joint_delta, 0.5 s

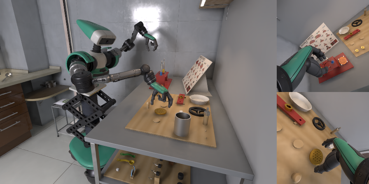R joints 92 54 -73 95 -124 73 -140, 646 -261 66, 0 -10 -99, 100 -1 0, 86, tips 15 -4 124, 24 97 126, 7 97 125, -10 40 66, -21 39 60. L joints 150 67 -92 115 93 -92 48, 468 240 329, 6 0 -100, -100 0 -6, 28, tips 16 -25 124, 24 -68 126, 6 -68 125, -10 -40 66, -22 -39 59. Torso joints 160. Base. Camera 766 -1090 447, -28 90 -35, 95 30 0

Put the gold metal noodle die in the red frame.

R475503490496482470508499t500500500i500500500m500500500r500500500l500500500 L500499500499501500498499t500500500i500500500m500500500r500500500l500500500 B500500500
